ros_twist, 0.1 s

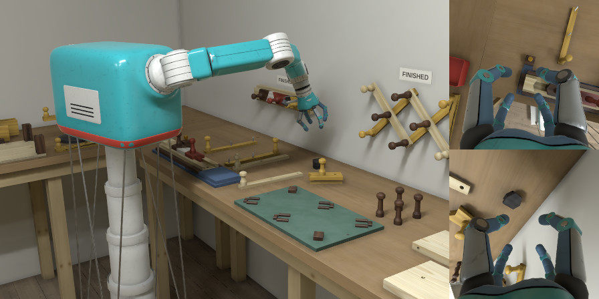R 640 -354 1015, 33 -16 -93, 83 -43 37, 66, tips 0 -40 123, 39 0 123, 0 39 123, -39 0 123. L 451 275 1064, 49 0 -87, 59 -74 33, 55, tips 0 35 124, 35 0 123, 0 -34 123, -34 0 123. Base. Camera -1043 -1477 1519, 70 66 -29, 68 -73 -3

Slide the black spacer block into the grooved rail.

right_twist: {linear: {x: 0.000, y: -0.004, z: -0.097}, angular: {x: 0.00, y: 0.00, z: 0.00}}
right_gripper: {position: 0.066}
right_thumb: {thumb_x: 0.000, thumb_y: 0.000, thumb_z: 0.000}
right_index: {index_x: 0.000, index_y: 0.000, index_z: 0.000}
right_middle: {middle_x: 0.000, middle_y: 0.000, middle_z: 0.000}
right_ring: {ring_x: 0.000, ring_y: 0.000, ring_z: 0.000}
left_twist: {linear: {x: 0.003, y: 0.000, z: -0.001}, angular: {x: 0.00, y: 0.00, z: 0.00}}
left_gripper: {position: 0.055}
left_thumb: {thumb_x: 0.000, thumb_y: 0.000, thumb_z: 0.000}
left_index: {index_x: 0.000, index_y: 0.000, index_z: 0.000}
left_middle: {middle_x: 0.000, middle_y: 0.000, middle_z: 0.000}
left_ring: {ring_x: 0.000, ring_y: 0.000, ring_z: 0.000}
cmd_vel: {linear: {x: -0.015, y: 0.000}, angular: {z: 0.00}}
